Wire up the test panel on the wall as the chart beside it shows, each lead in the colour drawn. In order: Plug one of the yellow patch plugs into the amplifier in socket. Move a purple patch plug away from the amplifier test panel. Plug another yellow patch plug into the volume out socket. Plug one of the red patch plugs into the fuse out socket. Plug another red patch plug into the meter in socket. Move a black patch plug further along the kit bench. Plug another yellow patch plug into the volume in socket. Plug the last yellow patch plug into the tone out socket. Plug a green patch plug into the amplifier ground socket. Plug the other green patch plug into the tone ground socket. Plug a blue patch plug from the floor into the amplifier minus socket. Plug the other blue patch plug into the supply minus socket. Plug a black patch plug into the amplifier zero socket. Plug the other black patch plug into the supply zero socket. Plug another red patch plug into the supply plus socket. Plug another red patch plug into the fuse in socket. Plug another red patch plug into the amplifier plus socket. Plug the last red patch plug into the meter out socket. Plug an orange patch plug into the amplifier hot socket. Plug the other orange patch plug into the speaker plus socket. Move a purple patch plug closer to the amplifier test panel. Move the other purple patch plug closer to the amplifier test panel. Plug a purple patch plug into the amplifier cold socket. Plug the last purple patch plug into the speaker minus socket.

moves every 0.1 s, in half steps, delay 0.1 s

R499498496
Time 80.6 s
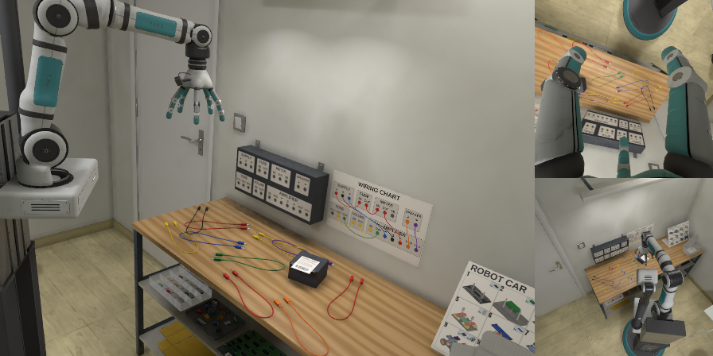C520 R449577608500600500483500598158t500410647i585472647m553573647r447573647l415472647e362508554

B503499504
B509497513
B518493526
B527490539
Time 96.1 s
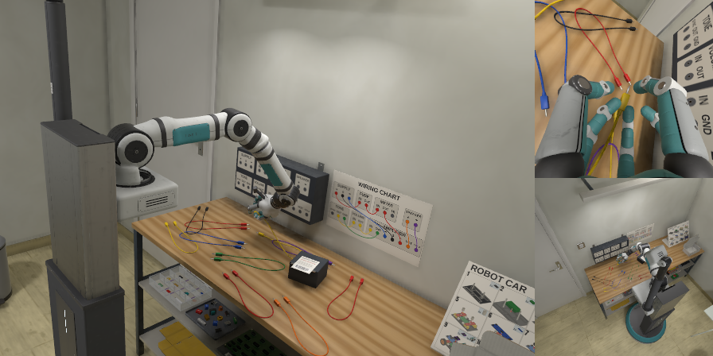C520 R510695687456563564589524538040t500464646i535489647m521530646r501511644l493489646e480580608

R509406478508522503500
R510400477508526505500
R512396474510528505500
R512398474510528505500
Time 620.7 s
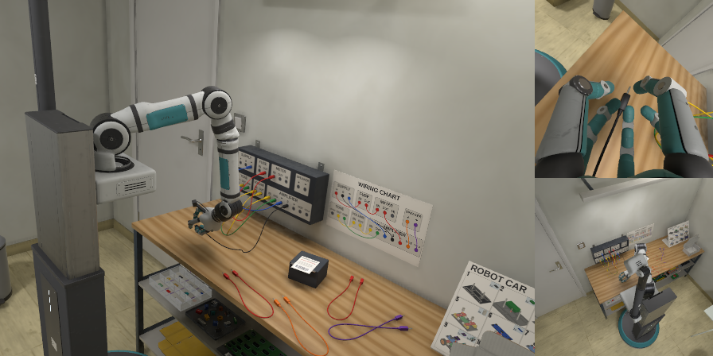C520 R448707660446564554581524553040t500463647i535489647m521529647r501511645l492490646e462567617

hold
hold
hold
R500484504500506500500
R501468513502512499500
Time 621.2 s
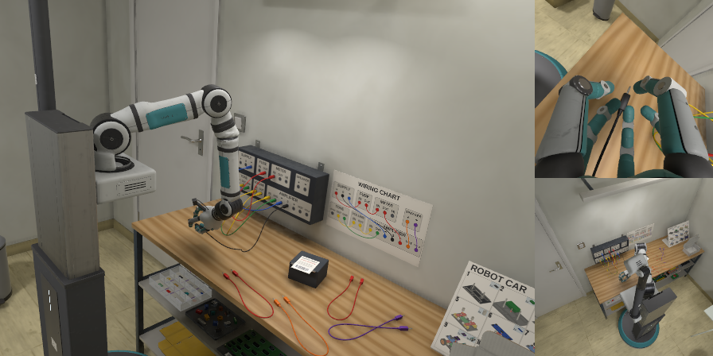C520 R448706660446564555582524553040t500463647i535489647m521529647r501511645l492490646e462565617

R502454523501524497500
R505444535500534496500
R506438545501542491500
R509440548500546489500
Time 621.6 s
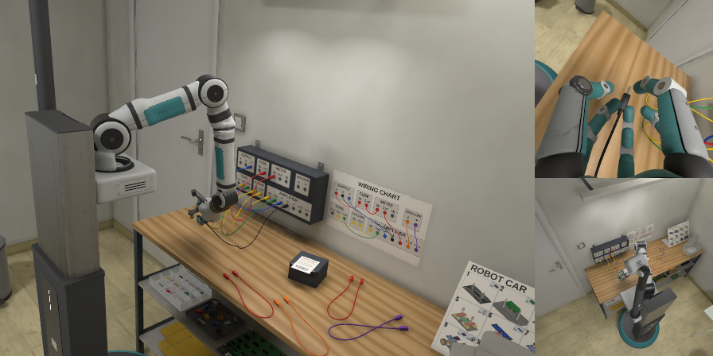C520 R450695667461565565592521534040t500463647i535489647m521529647r501511645l492490646e455552618

R509442548498546490500
R510444550498544488500
R510448550497540486500
R512450549499538485500
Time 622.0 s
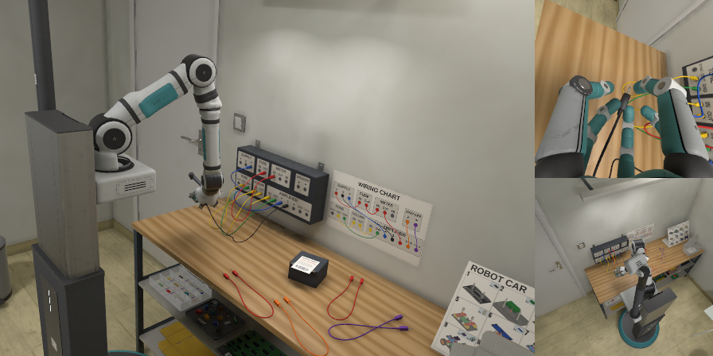C520 R453683679491569572599512501040t500463647i535489647m521530647r501511645l492490646e441538623

R513452551499538485500
R513454551499536487500
R510458550501536491500
R513460551502538493500
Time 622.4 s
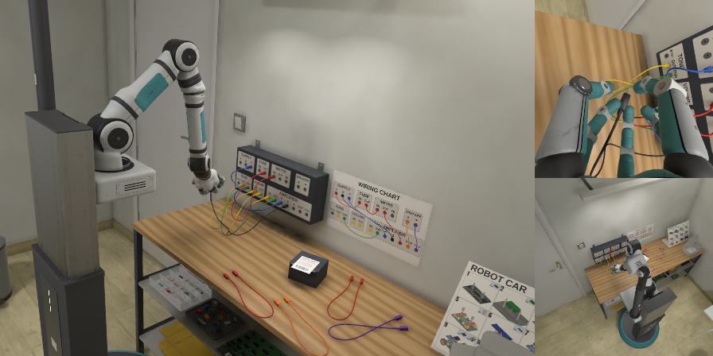C520 R456673690517569570596503474040t500463647i535489647m521530647r501511645l492490646e427530629

R513462551502538495500
R513464551504538499500
R512466549505540502500
R514470548508542505500
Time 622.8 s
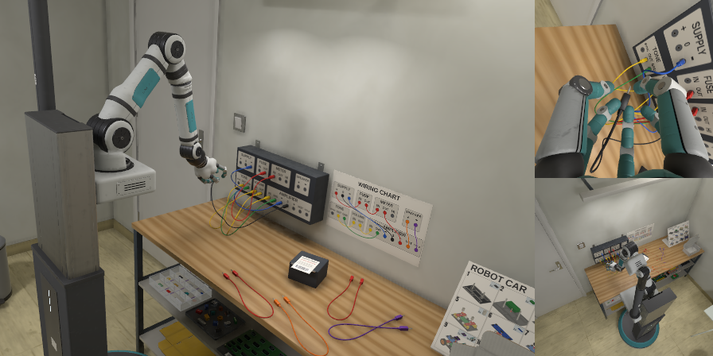C520 R459665702538568563585502447040t500463647i535489647m521530647r501511645l492490646e415527633

R512474549510542509500
R513476551511542513500
R515480550512540515500
R518486549510536515500
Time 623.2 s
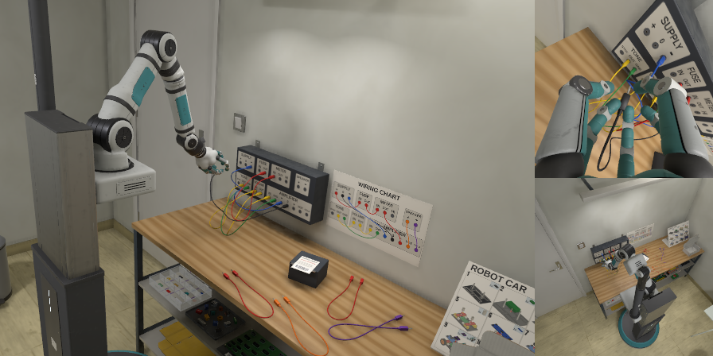C520 R462660714551567554564513424040t500463647i535489647m521530647r501511645l492490646e410528637

R525494548509526514500
R533500547508516510500
R542504544504508505500
R546506542
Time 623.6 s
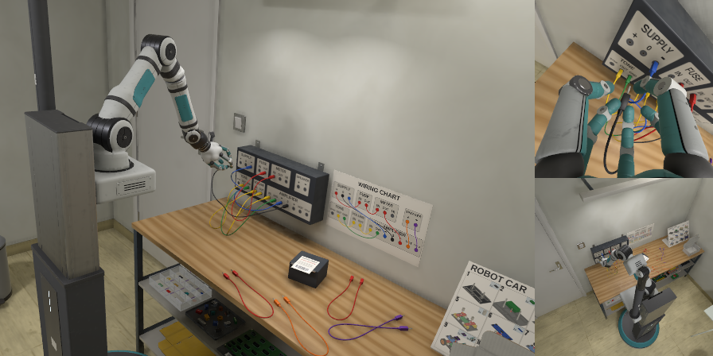C520 R469659726554569549548522415040t500463647i535489647m521530647r501511645l492490646e412533642

R545506539
R538504533
R527502522
R518500513
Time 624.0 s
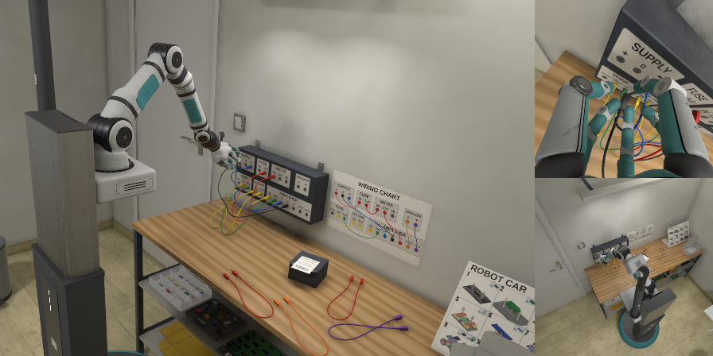C520 R478661734554569548547522415040t500463647i535489647m521530647r501511645l492490646e416539646

R508500505
hold
hold
R499496496
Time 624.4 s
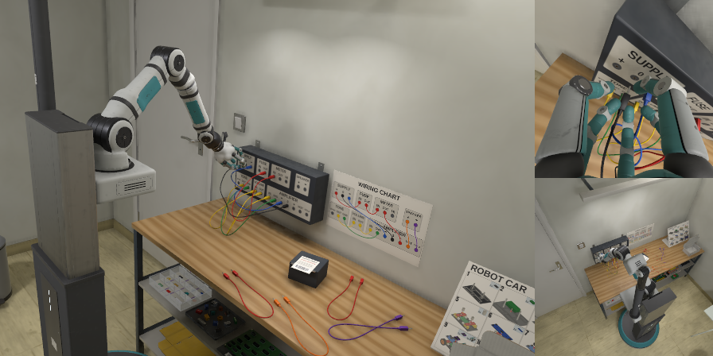C520 R479662736554569548548522415040t500463647i535489647m521530647r501511645l492490646e417540647

hold
hold
hold
R500498496
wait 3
Ri491503500m510513500
hold
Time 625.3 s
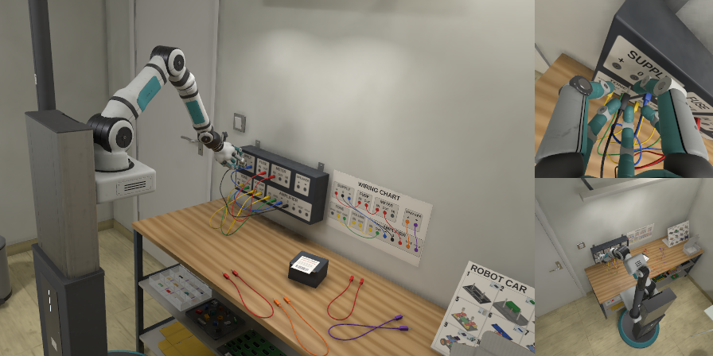C520 R479662736554569548548522415042t500463647i533489647m523532647r501511645l492490646e417540646

hold
hold
hold
hold
hold
